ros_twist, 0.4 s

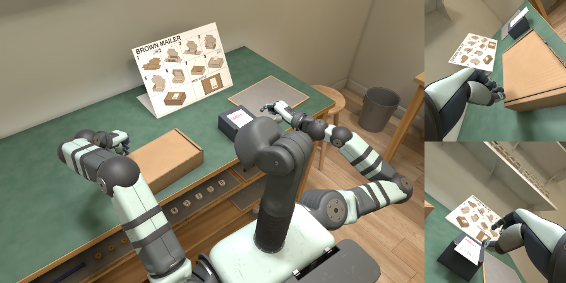R 476 -353 973, 70 28 -66, 68 2 73, 17, tips 13 19 104, 13 60 106, 5 36 63, -8 34 56. L 610 129 935, 9 -14 -99, -56 81 -17, 0, tips 13 -32 105, 18 -42 105, 4 -42 106, -10 -46 102. Base. Camera -204 327 1753, 60 -40 -70, -55 -84 1

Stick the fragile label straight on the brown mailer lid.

right_twist: {linear: {x: 0.012, y: 0.007, z: -0.063}, angular: {x: -0.15, y: -0.01, z: -0.13}}
right_gripper: {position: 0.016}
right_thumb: {thumb_x: 0.000, thumb_y: 0.000, thumb_z: 0.000}
right_index: {index_x: 0.000, index_y: 0.000, index_z: 0.000}
right_middle: {middle_x: 0.000, middle_y: 0.000, middle_z: 0.000}
right_ring: {ring_x: 0.000, ring_y: 0.000, ring_z: 0.000}
left_twist: {linear: {x: 0.000, y: 0.000, z: 0.000}, angular: {x: 0.00, y: 0.00, z: 0.00}}
left_gripper: {position: 0.001}
left_thumb: {thumb_x: 0.005, thumb_y: -0.050, thumb_z: -0.021}
left_index: {index_x: -0.002, index_y: 0.027, index_z: -0.012}
left_middle: {middle_x: 0.000, middle_y: 0.016, middle_z: -0.008}
left_ring: {ring_x: 0.000, ring_y: 0.006, ring_z: 0.000}
cmd_vel: {linear: {x: 0.000, y: 0.000}, angular: {z: 0.000}}
